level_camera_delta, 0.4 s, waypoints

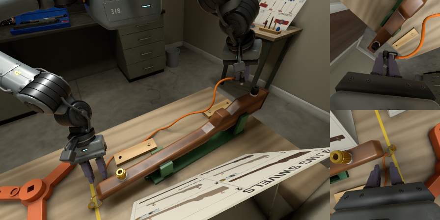R -231 468 212, 14 90 -41, -95 0 -32, 28. L 249 284 462, 38 90 22, -82 23 52, 15. Camera 528, -3 68 73, 100 5 0

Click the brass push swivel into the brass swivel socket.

R500500500500500500500 L570494505525547507485
